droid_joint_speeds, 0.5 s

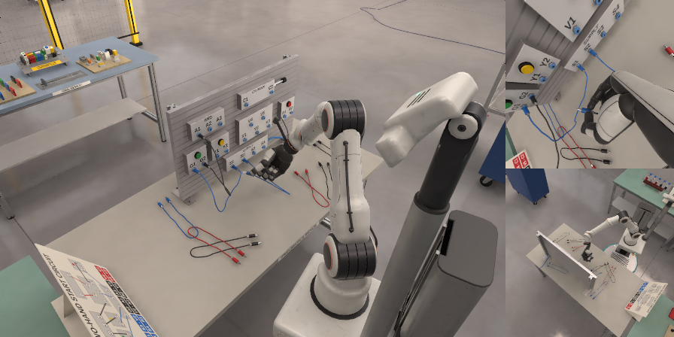R joints 53 31 102 34 62 -12, 558 -307 151, 40 81 -43, 38 -58 -72, 0, tips 25 51 154, 26 77 157, 9 64 89, -14 61 80, -31 60 72. Torso joints 531. Base. Camera -31 654 1093, 40 -67 -63, -85 -52 1

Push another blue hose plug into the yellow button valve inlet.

[-0.16, -0.07, -0.04, -0.14, 0.01, 1.21, 1.00, 0.000, 0.000, 0.000, 0.000, 0.000, 0.000, 0.000, 0.000, 0.000, 0.000, 0.000, 0.000, 0.000, 0.000, 0.000, 0.000, 0.000, 0.000, 0.000]
